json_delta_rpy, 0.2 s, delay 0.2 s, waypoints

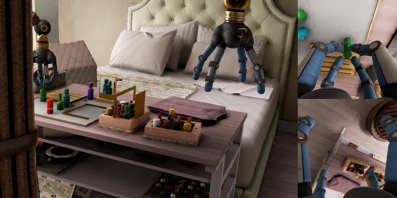R 414 -501 326, 0 0 -100, 0 100 0, 195, tips 0 -110 179, 109 0 179, 0 109 179, -109 0 179. L 492 560 105, 0 0 -100, -93 36 0, 32, tips 0 25 179, 26 0 179, 0 -26 179, -27 0 179. Base. Camera -594 -1002 553, 76 60 -26, 63 -77 6

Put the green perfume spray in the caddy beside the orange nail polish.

{"right": {"position": {"x": -0.1, "y": -0.4, "z": 0.2}, "thumb": {"thumb_x": 0.0, "thumb_y": 0.1, "thumb_z": 0.0}, "middle": {"middle_x": 0.0, "middle_y": -0.1, "middle_z": 0.0}}, "left": {"position": {"x": -0.1, "y": 0.4, "z": -8.4}, "rotation": {"roll": 0.6, "pitch": -0.8, "yaw": -0.2}, "grip": 0.12, "thumb": {"thumb_x": 0.0, "thumb_y": -5.1, "thumb_z": 0.0}, "index": {"index_x": -6.1, "index_y": 0.0, "index_z": -0.5}, "middle": {"middle_x": 0.0, "middle_y": 5.1, "middle_z": 0.0}, "ring": {"ring_x": 4.6, "ring_y": 0.0, "ring_z": 0.1}}, "base": {"forward": -0.2, "left": -0.3, "turn_left": 0.0}}
